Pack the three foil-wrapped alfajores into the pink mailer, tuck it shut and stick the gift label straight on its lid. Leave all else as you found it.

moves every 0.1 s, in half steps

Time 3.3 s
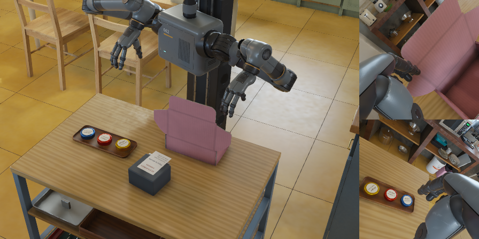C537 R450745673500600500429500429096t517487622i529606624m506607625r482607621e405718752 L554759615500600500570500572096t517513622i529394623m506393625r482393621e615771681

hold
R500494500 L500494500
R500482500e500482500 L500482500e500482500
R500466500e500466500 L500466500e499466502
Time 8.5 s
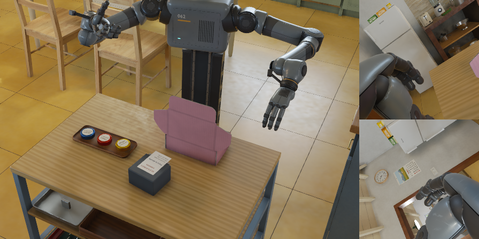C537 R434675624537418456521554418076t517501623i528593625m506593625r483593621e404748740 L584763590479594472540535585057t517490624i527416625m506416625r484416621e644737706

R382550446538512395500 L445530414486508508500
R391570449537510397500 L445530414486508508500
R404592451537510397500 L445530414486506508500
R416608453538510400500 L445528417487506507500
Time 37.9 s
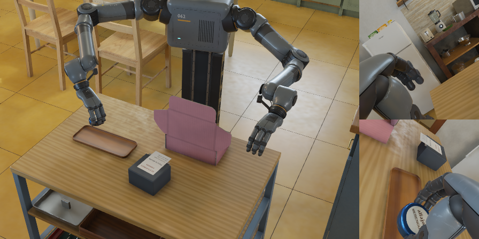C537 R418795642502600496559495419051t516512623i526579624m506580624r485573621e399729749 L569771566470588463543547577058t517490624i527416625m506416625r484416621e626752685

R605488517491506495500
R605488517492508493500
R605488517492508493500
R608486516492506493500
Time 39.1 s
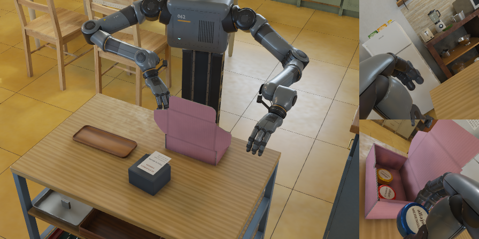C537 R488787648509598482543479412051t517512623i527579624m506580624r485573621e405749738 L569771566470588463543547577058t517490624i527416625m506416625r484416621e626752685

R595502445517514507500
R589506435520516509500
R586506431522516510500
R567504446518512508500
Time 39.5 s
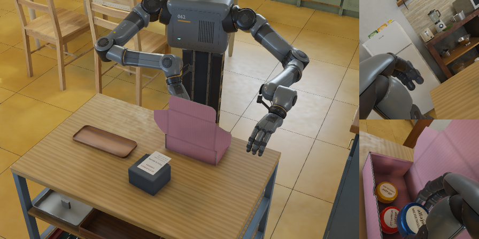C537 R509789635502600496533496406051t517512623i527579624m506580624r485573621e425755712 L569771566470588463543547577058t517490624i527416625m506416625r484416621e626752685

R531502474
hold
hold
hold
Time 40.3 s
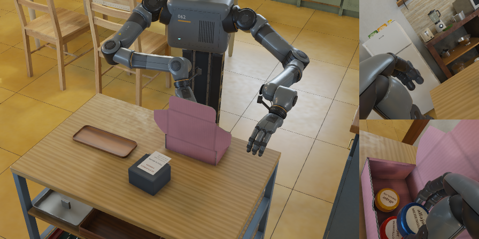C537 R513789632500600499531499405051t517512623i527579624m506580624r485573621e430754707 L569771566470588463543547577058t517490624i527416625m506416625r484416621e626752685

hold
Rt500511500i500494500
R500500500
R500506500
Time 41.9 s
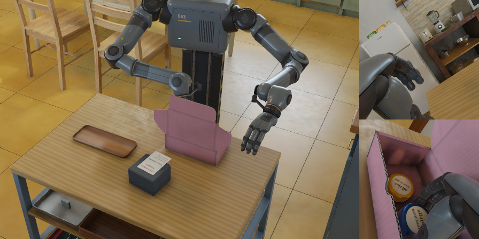C537 R513807631500600500530500405053t516511624i527580625m506580625r485573621e432761709 L562772569470588463543547577058t517490624i527416625m506416625r484416621e625754686

R497410501t500499500i500502500m500502500r500502500e488460484 L434528532
R491392509496506500500t500499500i500503500m500503500r500503500e478456490 L459520521
R482398520491512500500t500498500i500503500m500503500r500504500e474466502
R467410534485520498500t500496500i501505500m500505500r499509500
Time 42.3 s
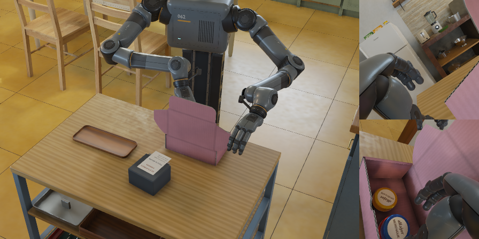C537 R512789632500600497527497404056t516509624i527582625m506582625r485576621e428753708 L553776573471588463543547577058t517490624i527416625m506416625r484416621e622760687

R455424544480526498500r499511500
R446438543478528499500t501498500
R440446538478530499500
R431458521478532499500
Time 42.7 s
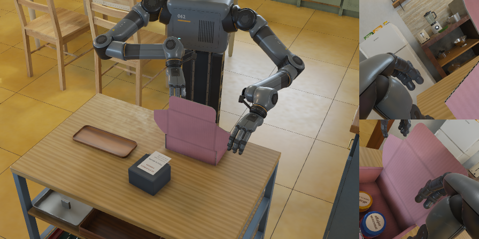C537 R502773641500598481508481402064t517506624i527586625m506587625r484587621e419752716 L553776574470588463543547577058t517490624i527416625m506416625r484416621e622760687

R422470505479530500500
R409484486480530498500t500501500e465492547
R404498472482530499500e468492546
R401508461482528499500
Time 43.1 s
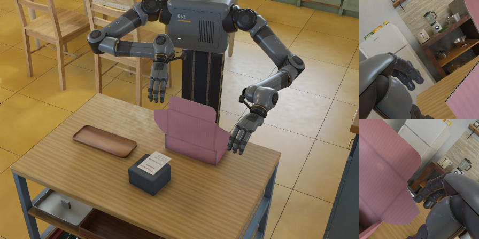C537 R480767638495594465483465408064t517506624i527586625m506587625r484587621e411751726 L553776574470588463543547577058t517490624i527416625m506416625r484416621e622760687

R403514456485524498500
R406518450487524499500 L500502500
R416520446487524499500
R463532443489518499500e517520482
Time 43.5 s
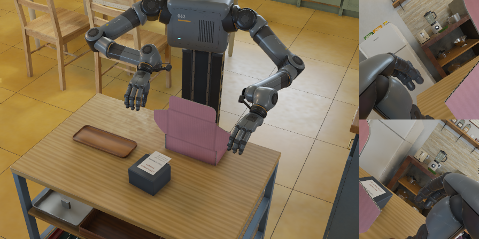C537 R462770629490590458468457416063t517507624i527586625m506587625r484587621e409753732 L553776574470588463543547577058t517490624i527416625m506416625r484416621e622760687

R511542442491510500500e533526457
R523528463
R513508489
R503500502500500500500
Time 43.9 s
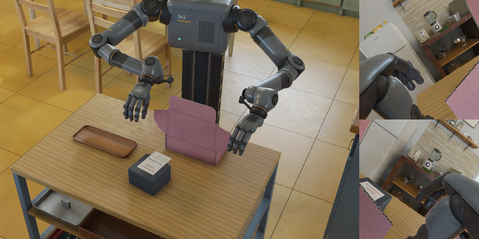C537 R462776619487588454463453420063t517507624i527586625m506587625r484587621e414756726 L554777573470588463543547577058t517490624i527416625m506416625r484416621e622760687

hold
hold
hold
L501502498
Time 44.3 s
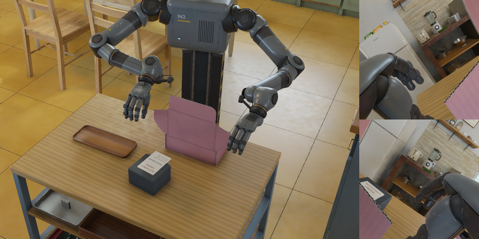C537 R462776619487588454462453420063t517507624i527586625m506587625r484587621e414756726 L553776574470588463543547577058t517490624i527416625m506416625r484416621e622760687

L501502498
hold
hold
hold
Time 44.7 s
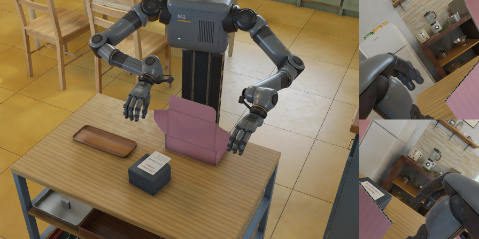C537 R462776619487588454462453420063t517507624i527586625m506587625r484587621e414756726 L553776573470588463543547577058t517490624i527416625m506416625r484416621e622760687

hold
R514498496t500499500r500497500 L488498509
R524498493t500503500i500497500m500499500 L479496518
R527498492t500501500i500498500m500498500r500499500 L478498520
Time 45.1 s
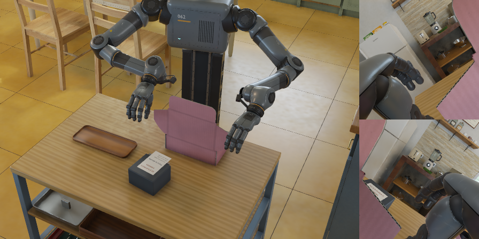C537 R465776618487588454462453420062t517508624i527585625m506586625r484585621e416757724 L550776576470588463543547577058t517490624i527416625m506416625r484416621e622761687

R524498493i500499500m500499500r500499500 L481500517
R521500496t500504500i500497500m500498500 L485500515
R516500500t500498500i500499500m500499500 L490500515
R514500503t500502500i500498500m500498500 L494500515
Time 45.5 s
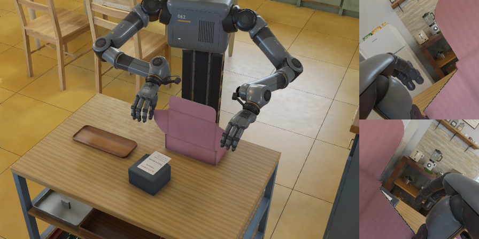C537 R469776617487588455462453420058t517509624i527583625m506585625r484584621e418758721 L548776578471588463543547577058t517490624i527416625m506416625r484416621e622763688

R515498506t500500499i500501500m500499500 L497500514
R516498509 L497500517
R517500511 L498498520
R519500515 L499498522t504501500
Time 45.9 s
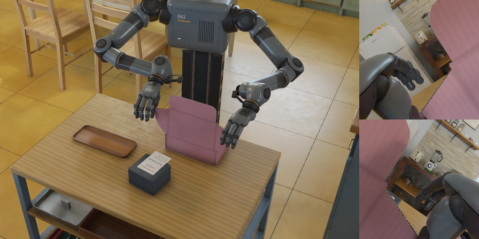C537 R472776619487588454463453420058t513509623i527584625m506584625r484584621e419759721 L548776581471588463543547577058t513490624i527416625m506416625r484416621e623764690

R521498516t505501501 L500500525t505500500
R523498517t506501501e506502494 L500500530t507500500
R525498516t507501501e508502493 L499498531
R526498515e511506492 L498498529t508499500
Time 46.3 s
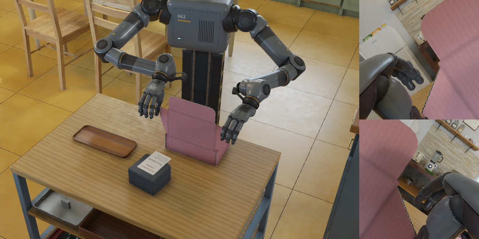C537 R476776623487588454463453420058t516509623i527584625m506584625r484584621e420760721 L548776588471588463544547577059t516492623i527416625m506416625r484416621e626764694

R527500513499500497500t506501501e508506493 L495502525503500502500
R525502509498490487500 L491504525510510508500
R525504505499480477500 L487506523517522514500
R525504500499476472500 L487504520523526517500
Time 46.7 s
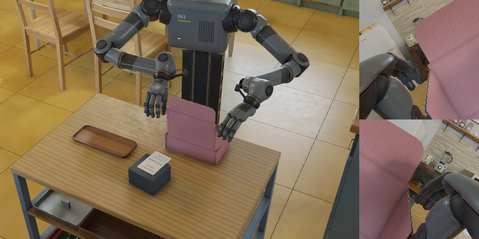C537 R482776625499588453465456417058t519509624i527584625m506584625r484584621e419761723 L547777593463588472548544576058t519491623i527416625m506416625r484416621e629761695

R524502497499474472500t501501500 L488502518524524515500
R522504498501474473500 L489502517523524513500t500499501
R519504499501474473500t500501499 L489504512523524513500
R515506497501476473500t500501499e486494522 L488506509523524513500t500499501
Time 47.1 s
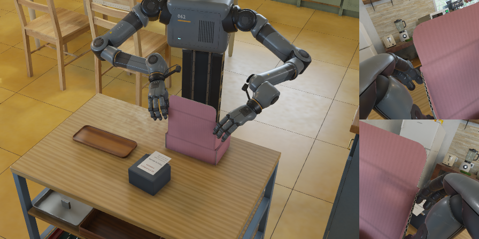C537 R487777625526586457475463411058t518510624i527584625m506584625r484584621e415762729 L543778597450587495557537573058t519490624i527416625m506416625r484416621e630755691

R515512494503476474500t500501499 L485510510524526511500t500499500
R515512490505474475500 L484512507524526511500
R516514488506474476500 L483512506525526509500t500500499
R514514487506476476500t500501500 L481512505524524506500
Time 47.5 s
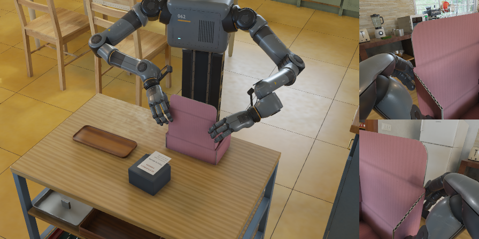C537 R492780623551580469488471405057t517510623i527584625m506584625r484584621e413759731 L539780600445580524570529565058t518490623i527416625m506416625r484416621e622757685

R512514486504476480500 L480514503519524506500
R510520490498476492500t500500501 L483520502503526506500t500500501
R509528491488474505500 L487528502490526506500
R508532493485472510500 L492530502484526505500
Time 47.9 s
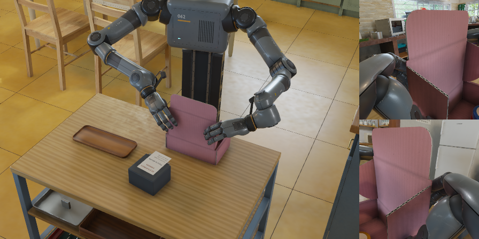C537 R495785621559577477506467406059t517508624i527584625m506584625r484584621e412755729 L536785601447578535581532550059t517492624i527416625m506416625r484416621e612759678

R506530494485474510500 L494530499483526506500t500498500
R503528495486476508500t501503500 L495528497483526506500
R499528497488476509500 L497526498485524506500
R497522498489480508500 L499524497488520505500
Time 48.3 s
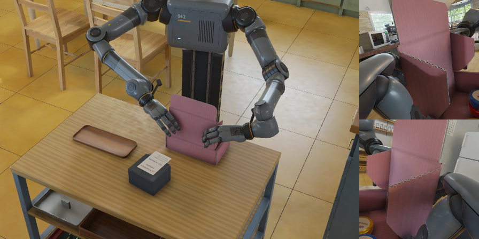C537 R495791620557580480526459413058t517509624i527584625m506584625r484584621e411747725 L535791601450579536586541529059t517491624i527416625m506416625r484416621e603760674

R497518498490484506500 L499520497489516503500t500498500
R501514498493486505500 L497514501490514501500i500501500
R503512499494488506500 L499510502490512501500
R501512498495492504500t498502500 L497510501495508502500
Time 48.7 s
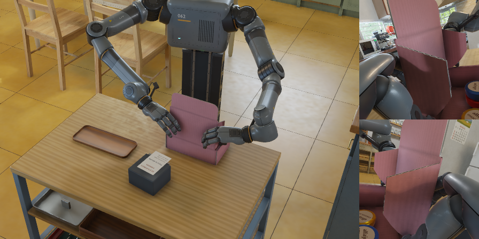C537 R495792621556581481537455418057t520510624i527584625m506584625r484584621e411740720 L535793601452581534588544517059t518491624i527415625m506416625r484416621e598758671

Rt497502500 Li500502500
Rt496501500i500499500 Lt498498500
Rt495501500 Lt497498499
R502512497t494500500 L497508501500502500500i500503500
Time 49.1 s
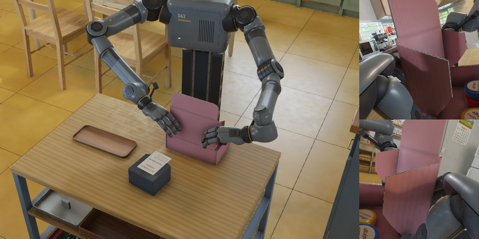C537 R495792621556581481537455419057t520511624i527585625m506584625r484584621e412738720 L535793601453581535588544517059t519491623i527415625m506416625r484416621e597757670

R506510497496492507500 L496508503493508501500t496498500
R508510498490484513500t493500500 L495506504486516504500
R509508496489482517500i500499500 L496506507484518505500
R511510497489482517500t493500500i500499500 L495506509483520502500t496498500
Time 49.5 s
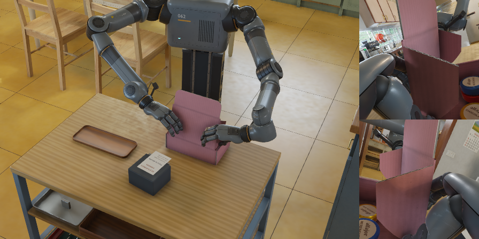C537 R496792621551584482548454425057t519511624i527584625m506584625r484584621e413731716 L535792602455583532588546505057t518490624i527417625m506416625r484416621e596757670

R512510500487480516500t493499500 L494506510481522501500
R510512503488480518500 L496508511478522502500
R510512503489480519500 L496508511479522500500t498499500
R510512503489478519500t494499499 L498510512479522497500i500499500
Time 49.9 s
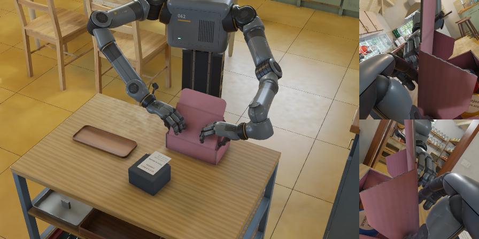C537 R498792622542589481564456437056t517511624i527583625m506584625r484584621e416723712 L535792604459588525588545484056t516490623i527418625m506416625r484416621e595756669

R507514504492480518500 L501510510480520496500
R505516507494482519500 L504512509481518494500e511496501
R502516508494482519500t495498500 L507514508482516495500t498501500i500499500
R502518508496484520500t496496500 L508514507483516493500t498502500
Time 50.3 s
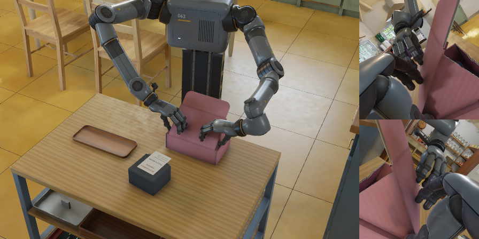C537 R498793624531593481579464450054t515514623i527585625m506584625r484584621e420715708 L536793605466593516586537465053t516486623i527415625m506416625r484416621e597755669

R502518508497486521500t497494500 L506516506481514489500t499504500
R503520506499486522500t498492500 L504516505481512489500t499506500
Rt500493500 L503516502489508491500t500508500
R503512499501496507500t503499500i499495501 Lt500510500
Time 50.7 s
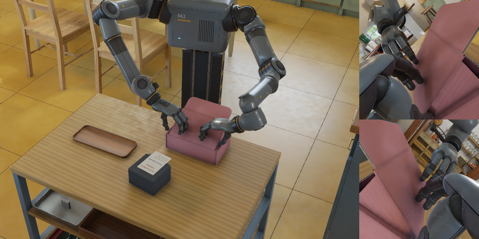C537 R498794624521596481585472456061t513508623i527587624m506584625r484584621e425709705 L536794606473596508585527455051t516484623i527416625m506416625r484416621e598756670

Rt504502501i499494501 Lt500512500
Rt503502500 L504512497t500513500
R502512501i499493500 Lt500514500
Ri499492500 Lt501514500
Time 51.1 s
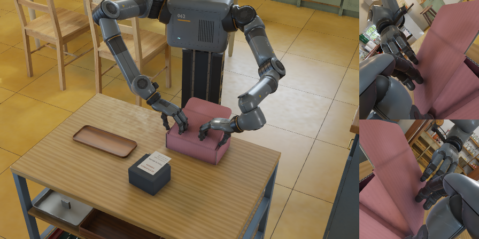C537 R498794624521596481586473457059t517510623i527586625m506584625r484584621e425708705 L536795606474596507585527454058t516491623i527415625m506416625r484416621e598755670

Lt501515500
Ri499493499 Lt501499500
Rt500500501i500495499m500501500r500501500 Lt500497500i500499500m500496500r500497500
R495482497502504501500t500494500i500502500m500507500r499506500 L503502499t500499501i500496501m500494500r499494500
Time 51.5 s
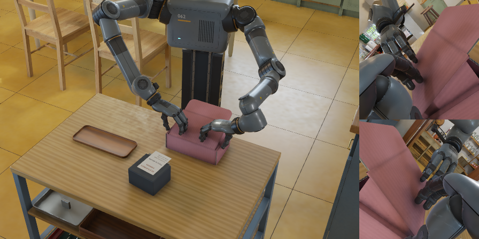C537 R498794624520596482586474457058t517509624i527582624m506585625r484585621e426708705 L537796606473596508585527455065t517495623i527414624m506414625r484414621e598756670

R489446491500510500500t500486500i501510501m500512500r499512500 L505502498t500501500i500495500
R497432494498518499500t500485500i501515501m500514500r499513500 L505504498t500501500
R515448506497526501500i501513500r499510499 L505502498i500498500
R528464516496532500500t500497500i501508499 L505500498
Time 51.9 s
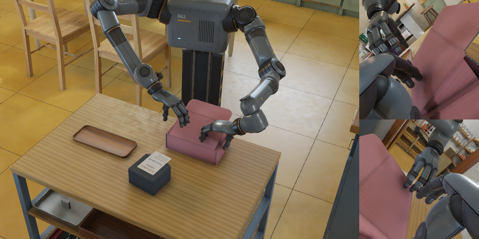C537 R498783623518596478580473446087t516493624i528596626m506598625r483598621e423702709 L538796606473596508585528455071t517497623i528408625m506410625r484410621e598756670

R530474517496536500500r500502500 L503502499
R528476516496536500500
R529474514496534500500 Li500502500
R529476514494534499500e497528496 L500502500i500502500
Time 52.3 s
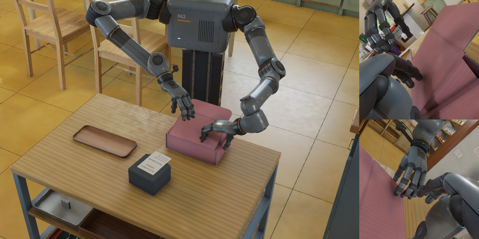C537 R505776627511595470560470426090t516493624i528600625m506600625r483600621e417712713 L538796605473596508585527455071t517497623i528408625m506410625r484410621e598756670

R531476515494534499500 Li500503500
R531478515496534500500
R532482513496534500500 Li500504500
R530484512496536500500
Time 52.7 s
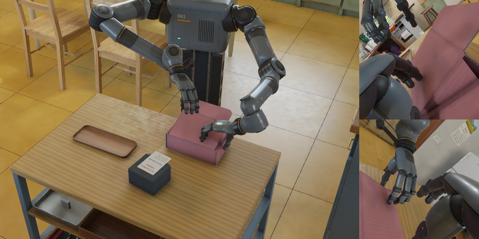C537 R511772630504594465537466414090t516494624i528600625m506600625r483600621e420715709 L538796606473596508585527455071t517497623i528408625m506410625r484410621e598755670

R530488512496536500500 Li500504500
R530488512496534500500
R530490512496534500500e549502461 Li500504500
R530494512496536500500e557498459 Li500505500
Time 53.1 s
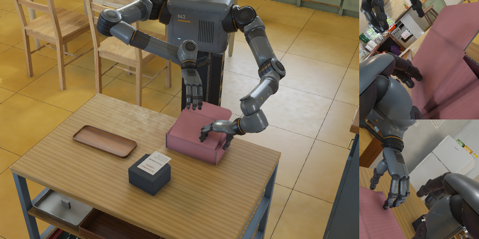C537 R518769633495592462512463408090t516494624i528600625m506600625r483600621e429717701 L538796606473596508585528455070t517497623i528409624m506410625r484410621e598756670

R528496511496536500500e564504460
R529496509496534500500 L500500496502492497500
R529496509496534500500 L496498491509478491500i500504501
R529496509495534502500 L492496489514470487500
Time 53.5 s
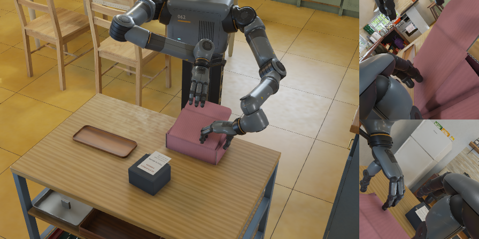C537 R524768636486591461487460409090t516494624i528600625m506600625r483600621e442718693 L537796604476597510590526466069t517497623i527412625m506410625r484410621e599756670

R528498511495534502500 L492496489514468487500
R524516514497526501500 L492496489514468487500
R518544517e535524487 L492496489514470487500i500498500
R510562519500502500500t501499500e523524492 L492494489514468487500i500497500
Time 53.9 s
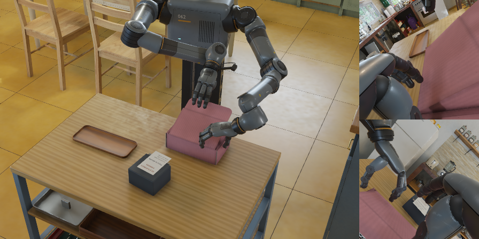C537 R528774639480590462474458413089t516494624i528600625m506600625r483600621e454723689 L536795602483597516598519491069t517497623i527412625m506410625r484410621e600756670

R506564517 L491494488512468486500
R506558515 L490498490510474483500
R504550509 L490502490506480476500
R503550504t500499499 L485506494501492469500
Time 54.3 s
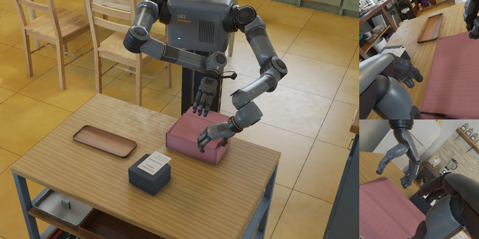C537 R529786641480590462474458413089t517494624i528600625m506600625r483600621e457729688 L535795600495598521599503510070t517497623i527411625m506410625r484410621e599754669

R499558502e512522500 L483510497496506466500
R498552499497500501500 L482512499492512466500
R497536494494500503500 L484514500491514467500
R496524491494500503500 L490514506493512476500
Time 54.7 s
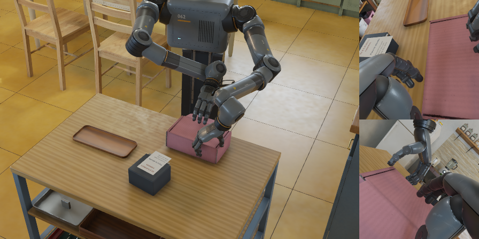C537 R529795641479589460474456414093t517490622i528600625m506600625r483600621e459733688 L532797600521596516598478502070t517497623i527411625m506410625r484410621e592750666

R492522489495500504500 L495516513496506486500
R495508493499500502500t500503501 L500514512498502495500e510502503
R502486505505500496500t500503501 L502508505e509496500
R507472513507500495500t500504501 Le503498499
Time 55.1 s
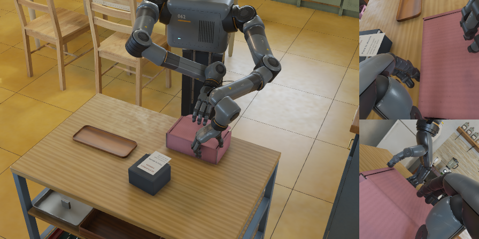C537 R529795641480590462474458413091t516492623i528600625m506600625r483600621e459734689 L532800601526596514597474501070t517497623i528410625m506410625r484410621e592749665

R506468517509500496500t501504501
R512474523506500497500t501503501
R517482530504500497500t500500501 Li500500499
R513490526t500499500
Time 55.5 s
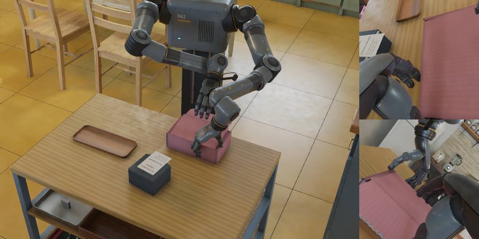C537 R532790647483592466473462411089t517495624i528600625m506600625r483600621e459733688 L532800601525596514597474501070t517497623i528410625m506410625r484410621e592749666

R507498513
Rt500499500
R500500500 L500500500
hold
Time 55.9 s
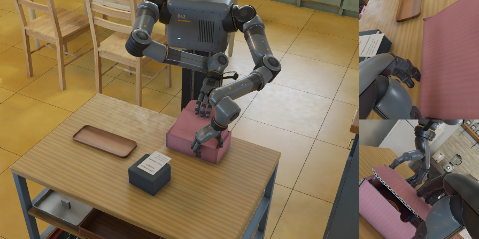C537 R532790647482592466473462411090t517493624i528600625m506600625r483600621e459733688 L532800601525596514597474501070t517497623i528410624m506410625r484410621e592749666

Li500501501
hold
L499498502
R499500502i500499501
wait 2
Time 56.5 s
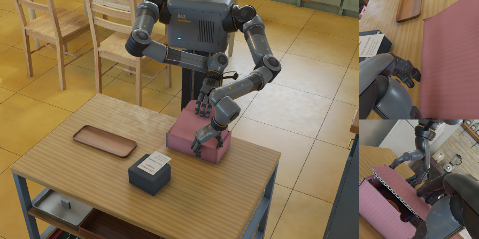C537 R532790647482592466473462411090t517493624i529601625m506600625r483600621e459733688 L532799601525596514597474501070t517497623i527410625m506410625r484410621e592749666

R500502500503500499500i500498500
R499512502504500497500 L500502500
R498522503506500497500e495504502 L499506502
R497520496516498493500e485500503
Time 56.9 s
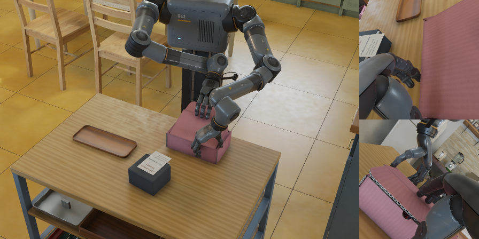C537 R532793648484594469472465410090t517493624i528600625m506600625r483600621e458734689 L532800601525596514597474501070t517497623i527410625m506410625r484410621e592749666

R495510488520500488500i500498500
R493504484517500489500
R493502484513500493500 Lt500499501
R495500488
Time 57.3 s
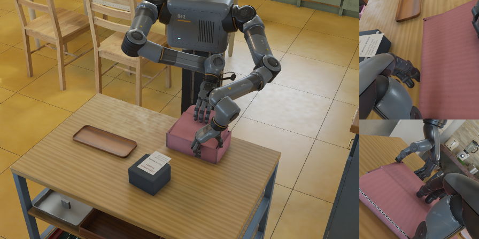C537 R532794646490597479471477407089t517493624i528598625m506600625r483600621e454734690 L532800601525596514597474501071t516498623i527411625m506410625r484410621e592750666

Li500499499
Ri500501500 Lt501498500
Rt500502500 Lt501498500i500501500m500501500r500505500
L500504500t501494500i500503501m500502500r501506500
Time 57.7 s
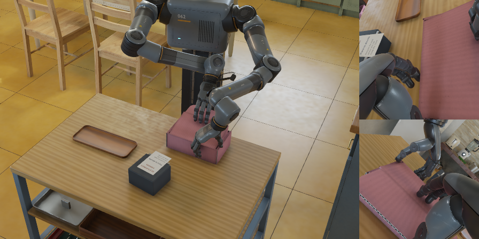C537 R531794645490598481471479407090t517493623i528599625m506600625r483600621e454734690 L532800601526596514597474501070t516497624i527410624m506411625r484412621e592750666

R499496497493500505500 L500506500
R497492494486500508500 L500508500t501493500i500504500m500502500r500503500
R495490488483500509500 Lt500496500i500503500
R491488483483500509500t499502501 Lt500497500i500501500
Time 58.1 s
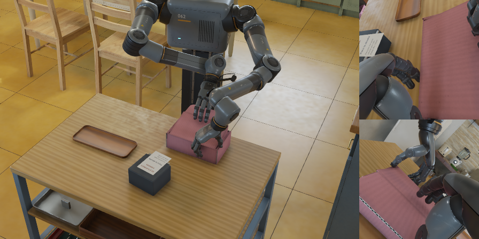C537 R531792643485595471472468409093t517490622i528599625m506600625r483600621e456733689 L532800601526596514597474501068t517496623i527411625m506413625r484416621e591750666

R486488476486500508500t500504501 Lt500498500
R484492471490500506500t500508502 Lt500499500i500501500m500499500
R481496464t501512503e493488501 Li500501500
R480498462t501513504e490488501
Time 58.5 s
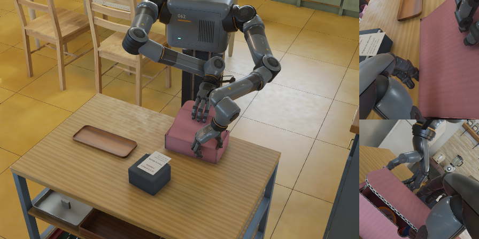C537 R528790638482592466474462411093t516490622i528600625m506600625r483600621e456731689 L532800601525596514597474503070t517497623i528409625m506412625r484416621e591749666

R477502462504502497500t501512503e485492503 Lt500499500
R475508459510502494500t501511503e482496504
R472514455518502492500t501512503
R473522458525502489500t501512503i499493503
